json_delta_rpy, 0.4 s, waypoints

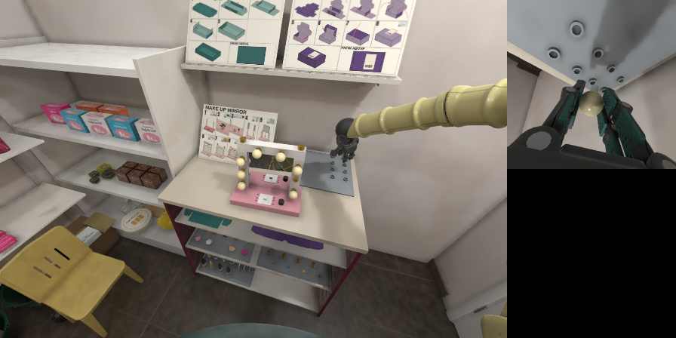R 953 -403 121, 45 -34 -83, 88 35 33, 31. Base. Camera 136 4 676, 78 4 -63, 5 -100 0

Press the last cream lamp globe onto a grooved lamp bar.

{"arm": {"position": {"x": -119.1, "y": 66.0, "z": 30.0}, "rotation": {"roll": 17.6, "pitch": -9.6, "yaw": -17.8}, "grip": 0.00}, "base": {"forward": -0.1, "left": 0.0, "turn_left": 0.0}}
